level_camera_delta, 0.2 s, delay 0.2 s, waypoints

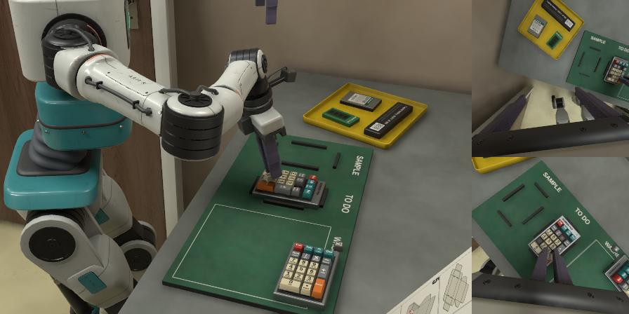R 85 704 1075, 23 97 10, 40 0 -92, 14. L 77 480 1460, 0 100 0, 15 0 -99, 128. Base. Camera 1580, 0 53 85, 100 -1 0

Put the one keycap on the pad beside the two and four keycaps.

R518500535501571499494 L500499500500500500500 B499500500
